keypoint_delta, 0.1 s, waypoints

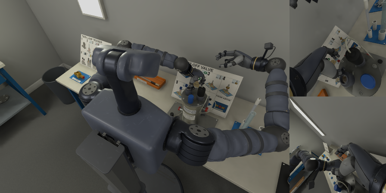R 314 558 685, -96 28 5, 6 0 100, 50, tips 15 14 124, 24 79 126, 6 80 125, -10 40 66, -21 39 60. L 219 747 713, 0 100 0, -91 0 -42, 43, tips 24 -26 123, 24 -84 126, 6 -84 125, -10 -40 66, -21 -39 59. Base. Camera 1034, -9 75 66, 99 12 0

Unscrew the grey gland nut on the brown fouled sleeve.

R498499501501502502499502493t500501500i500500500m500500500r500501499l500500500 L478505499486499492514499506t483518501i500500500m500500500r500500500l500500499 B500500500
